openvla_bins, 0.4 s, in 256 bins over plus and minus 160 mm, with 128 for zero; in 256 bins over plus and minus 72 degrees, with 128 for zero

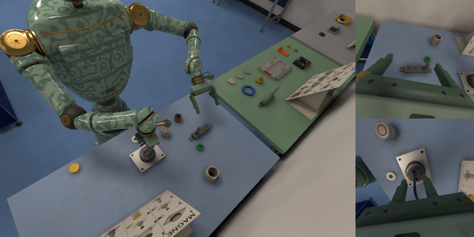R -131 114 798, -10 56 82, 57 71 -41, 40. L 150 -57 905, 36 93 10, -86 37 -36, 110. Base. Camera 855, 10 -56 -82

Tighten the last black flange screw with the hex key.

128 128 128 128 128 128 3 128 128 128 128 128 128 254 128 128 128
